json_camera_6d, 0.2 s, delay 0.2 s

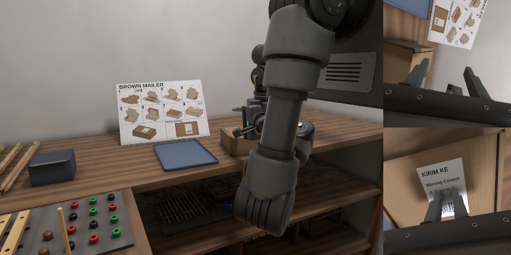R 282 1 1000, 3 95 30, 99 -7 12, 20. L 165 -26 891, -36 -10 93, -9 -99 -14, 69. Base. Camera 362, -4 -96 -26
{"right": {"position": [0.282, 0.001, 1.000], "rotation": [-0.136, -0.294, 0.946, 0.990, -0.069, 0.121], "gripper": 0.020}, "left": {"position": [0.165, -0.026, 0.891], "rotation": [-0.929, 0.131, -0.345, -0.088, -0.987, -0.137], "gripper": 0.069}, "base": [0.000, 0.000, 0.000]}

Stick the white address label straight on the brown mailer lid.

{"right": {"position": [0.286, 0.002, 0.968], "rotation": [-0.137, -0.294, 0.946, 0.990, -0.071, 0.121], "gripper": 0.020}, "left": {"position": [0.154, -0.028, 0.890], "rotation": [-0.929, 0.131, -0.345, -0.088, -0.987, -0.137], "gripper": 0.080}, "base": [0.000, 0.000, 0.000]}
